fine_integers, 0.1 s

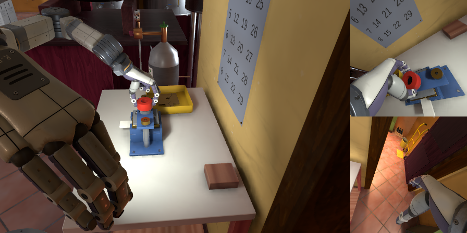R 624 -35 398, 0 0 -100, 100 0 0, 96, tips 15 -12 123, 21 106 124, 4 106 125, -13 107 122, -28 104 102. L 406 505 145, -1 0 -100, -76 -65 1, 47, tips 15 -16 124, 24 -78 125, 6 -78 125, -10 -43 56, -22 -41 51. Base. Camera 785 -161 598, -30 77 -56, 92 38 3
62387,-3506,39850,-22208,-22215,2,9600,1495,-1202,12307,2111,10564,12424,395,10632,12533,-1254,10667,12163,-2812,10436,10222,40650,50465,14479,28464,-13194,-96,4679,1510,-1623,12440,2404,-7822,12526,622,-7782,12512,-1002,-4315,5563,-2183,-4137,5077,0,0,0

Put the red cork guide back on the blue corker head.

62375,-3517,39860,-22211,-22214,0,9600,1492,-1201,12307,2112,10562,12425,393,10631,12533,-1256,10666,12164,-2813,10435,10223,40684,50489,14340,28463,-13197,-91,3139,1769,-4475,11741,2219,-6252,12230,614,-6472,12198,-1014,-4344,5542,-2142,-4137,5078,1,1,-2
